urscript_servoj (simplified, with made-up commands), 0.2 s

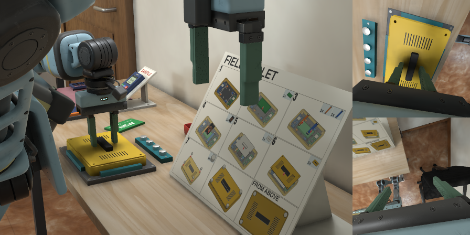R joints 45 132 18 102 138 -103 22, 364 -404 1102, -1 -1 -100, 0 -100 1, 110. L joints 119 60 -74 131 93 -100 -19, 407 250 815, 0 0 -100, -100 0 0, 40. Torso joints 251. Base. Camera 21 -1011 1283, 40 87 -31, 90 -43 -3
right: servoj([0.7826, 2.3082, 0.3160, 1.7789, 2.4091, -1.8037, 0.3762])
right: rq_move(0)
left: servoj([2.0779, 1.0467, -1.2951, 2.2944, 1.6314, -1.7413, -0.3257])
left: rq_move(161)
set_torso([0.251])
set_base([0.000, 0.000, 0.0000])

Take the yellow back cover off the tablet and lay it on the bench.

left: servoj([2.0689, 1.0486, -1.2991, 2.2963, 1.6204, -1.7350, -0.3266])
